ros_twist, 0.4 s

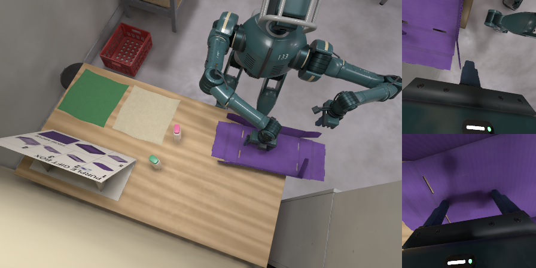R 449 97 835, 0 0 -100, -11 99 0, 101. L 277 325 913, 1 -1 -100, -99 -11 -1, 0. Base. Camera 867 -98 1883, -34 -6 -94, -32 94 5

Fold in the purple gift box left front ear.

right_twist: {linear: {x: 0.000, y: 0.000, z: 0.000}, angular: {x: 0.00, y: 0.00, z: 0.00}}
right_gripper: {position: 0.101}
left_twist: {linear: {x: -0.008, y: 0.001, z: -0.086}, angular: {x: 0.02, y: 0.01, z: 0.00}}
left_gripper: {position: 0.000}
cmd_vel: {linear: {x: 0.000, y: 0.000}, angular: {z: 0.000}}
